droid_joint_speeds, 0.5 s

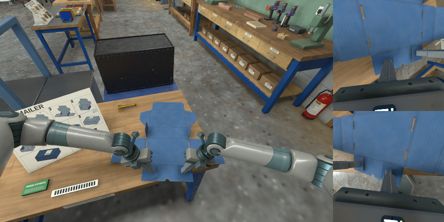R joints 43 41 -78 113 59 -63 68, 450 -85 23, 0 40 -92, -1 -92 -40, 0. L joints 68 37 -112 113 60 -42 85, 450 71 24, 0 -40 -91, -1 -91 40, 0. Torso joints 892. Base. Head 0 46. Camera 136 0 768, 69 0 -72, 0 -100 0

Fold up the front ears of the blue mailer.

[0.25, -0.02, 0.00, 0.30, 0.06, -0.45, 0.33, 1.00, 0.41, -0.04, -0.04, 0.05, 0.41, -0.27, -0.47, 0.75, 0.001, 0.000, 0.000, 0.000, 0.00, 0.00]
